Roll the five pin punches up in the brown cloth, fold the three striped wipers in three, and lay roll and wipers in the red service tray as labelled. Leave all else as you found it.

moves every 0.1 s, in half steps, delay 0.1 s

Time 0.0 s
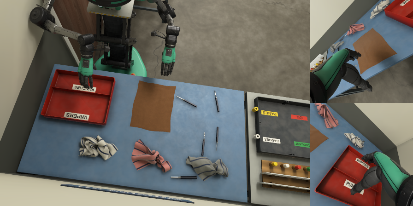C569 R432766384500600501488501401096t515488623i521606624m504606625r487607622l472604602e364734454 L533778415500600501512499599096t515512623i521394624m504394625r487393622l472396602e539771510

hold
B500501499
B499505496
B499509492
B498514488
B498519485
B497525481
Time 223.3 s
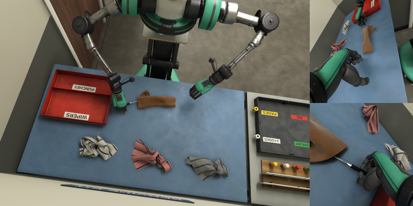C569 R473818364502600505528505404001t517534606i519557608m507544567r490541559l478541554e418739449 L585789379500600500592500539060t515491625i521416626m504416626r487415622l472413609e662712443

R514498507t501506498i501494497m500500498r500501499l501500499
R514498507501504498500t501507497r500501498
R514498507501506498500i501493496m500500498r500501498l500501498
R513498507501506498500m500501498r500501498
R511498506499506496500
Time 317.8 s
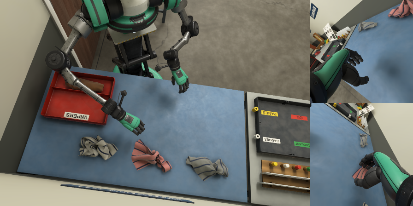C569 R492783320512599493589486457044t515518624i521577625m504577625r488578622l472580609e398727384 L553788383506599492442510581052t515487624i521420625m504420625r488420621l472417609e575769478

R419498470499514497500t500499500i500499500m500499500
R419498470499514497500t500501500r500498500l500498500
R421498470499514497500t500506500i500497500m500498500
R424498469499514497500t500501500i500499500m500498500
R422500469500514500500t500503500i500498500
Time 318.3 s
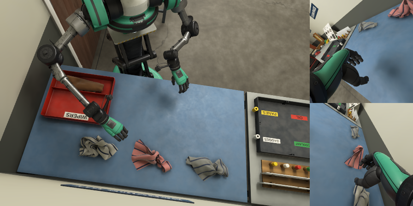C569 R469782311514599491582484445039t515521624i521575625m504576625r488576622l472578609e388724391 L553788383506599492442510581052t515487624i521420625m504420625r488420621l472417609e575769478

R421500470500514500500t500498500i500499500r500499500l500499500
R421500470498514499500t500499500
R424502469499514497500i500501500
R424508469500514500500
R424514469500516500500e494494504
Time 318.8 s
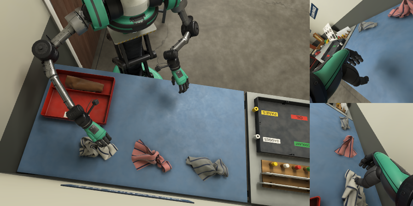C569 R449782303514598489574482436040t515520624i521574625m504575625r488575622l472577609e384723394 L553788383506599492442510581052t515487624i521420625m504420625r488420621l472417609e575769478

R423522471500516500500e494492506
R423526471500516500500e499500502
R425532472500516500500
R428534470500516500500
R430536471499516502500
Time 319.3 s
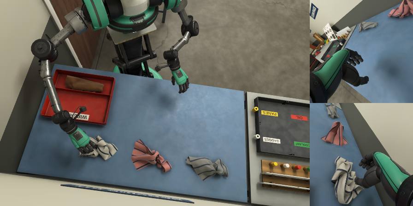C569 R431788296512598487565482426040t515520624i521575625m504575625r488575622l472577609e383723395 L553788383506599492442510581052t515487624i521420625m504420625r488420621l472417609e575769478

R435532473499514502500
R450526480499512502500
R468518489500508500500
R485508495
hold
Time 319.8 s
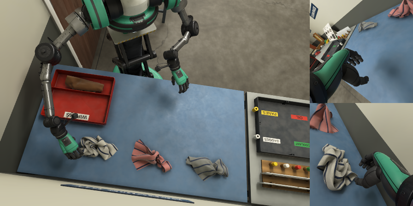C569 R417796290510598486557483420040t515520624i521575625m504575625r488575622l472577609e386727393 L553788383506599492442510581052t515487624i521420625m504420625r488420621l472417609e575769478

hold
R501502498i500499500
R501508496t500501500i500499500r500499500l500499500
R505516493503500503500t500505499i500498500m500499500
R505524491505500504500t500502500m500498500r500498500l500498500
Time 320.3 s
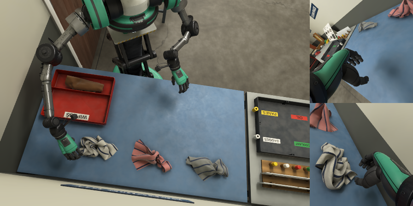C569 R416797289510598486557483419040t515520624i521574625m504575625r488575622l472577609e387728393 L553788383506599492442510581052t515487624i521420625m504420625r488420621l472417609e575769478

R504528489505500504500t500504500i500498500m500499500
R503530491503500503500t500499500i500499500m500499500
R502530494
R500530500502500501500t500498500
R500530500
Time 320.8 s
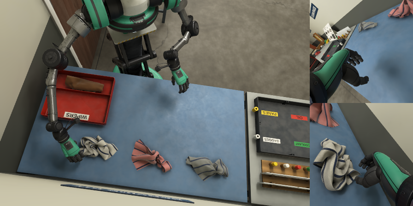C569 R417805287507599490557487419035t515522624i521572625m504573625r488573622l472575609e395733389 L553788383506599492442510581052t515487624i521420625m504420625r488420621l472417609e575769478

R500526500
R500522500
R500514500
hold
hold
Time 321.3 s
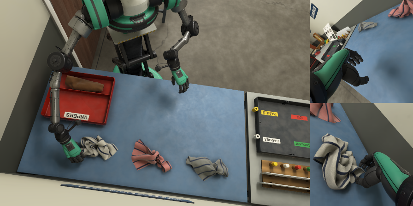C569 R417810287507599490557488419036t515522624i521572625m504573625r488573622l472575609e398736388 L553788383506599492442510581052t515487624i521420625m504420625r488420621l472417609e575769478

hold
R499500502t500504500i500495500m500495500r500494500l500494500
hold
Rt500504500i500495500m500495500r500494500l501495500
Rt500504500i500495500m500495500r500494500l501495500
Ri500495500m500495500r500494500l500495500
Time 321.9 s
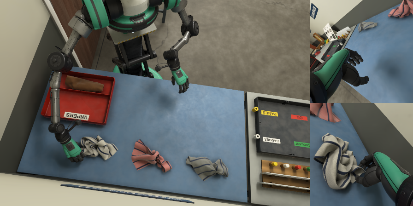C569 R417811287507599490557488419026t515526624i521566625m504567625r488566622l472569609e398736388 L553788383506599492442510581052t515487624i521420625m504420625r488420621l472417609e575769478

Rt500504500i500495500m500495500r500494500l500496500
Rt500504500i500495500m500495500r500494500l500496500
Rt500504500i500495500m500495500r500494500l500495500
Rt500504500i500495500m500495500r500494499
Rt500504500i500494500m500495500r500494499l500495500
